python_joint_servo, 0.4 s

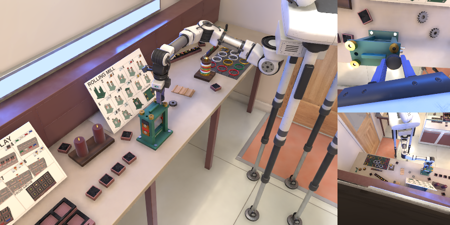R joints 16 104 -88 88 -77 92 76, 734 264 221, 2 -1 -100, -8 -100 1, 36. Torso joints 632. Base. Camera 440 1343 1110, 17 -73 -66, -97 -23 0
arm.servo_j([0.287, 1.823, -1.544, 1.534, -1.345, 1.608, 1.335])
arm.gripper.move(0.036)
torso.move(0.632)
base.move(0.000, 0.000, 0.000)

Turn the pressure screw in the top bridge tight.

arm.servo_j([0.291, 1.867, -1.586, 1.537, -1.292, 1.566, 2.164])
arm.gripper.move(0.030)
